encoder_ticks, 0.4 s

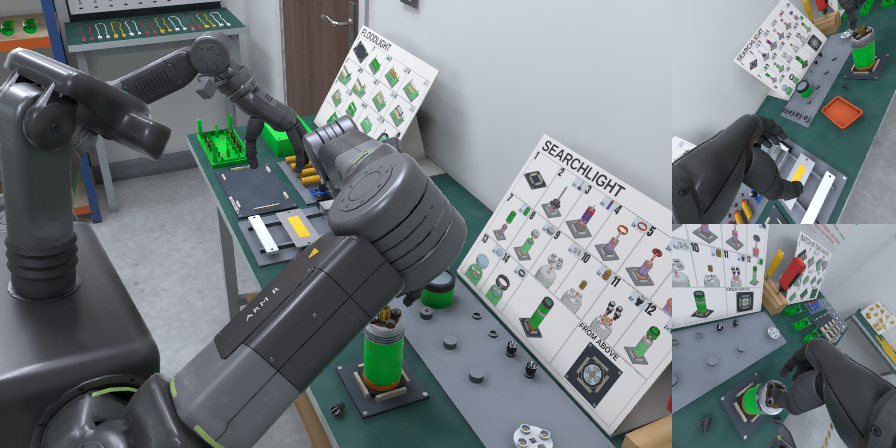R joints 135 4 -112 88 -73 107 -34, 482 -42 972, 0 0 -100, 28 -96 0, 11, tips 15 29 124, 15 65 126, 7 44 74, -10 40 66, -21 39 59. L joints 113 74 -78 98 106 -78 -12, 493 349 1006, 0 0 -100, -76 64 0, 68, tips 15 -5 125, 21 -89 126, 4 -88 125, -12 -89 122, -28 -91 109. Torso joints 178. Base. Camera 33 -611 1533, 44 72 -53, 85 -52 0
3581,2088,775,3044,1214,3260,1659,11,15,29,124,15,65,126,7,44,74,-10,40,66,-21,39,59,3332,2886,1162,3168,3252,1165,1906,68,15,-5,125,21,-89,126,4,-88,125,-12,-89,122,-28,-91,109,178,0,0,2048

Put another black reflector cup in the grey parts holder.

3564,2086,765,3053,1206,3247,1679,5,15,34,124,16,60,126,7,44,74,-10,40,65,-21,39,59,3332,2886,1162,3169,3252,1165,1906,68,15,-5,125,21,-89,126,4,-88,125,-12,-89,122,-28,-91,109,178,0,0,2048
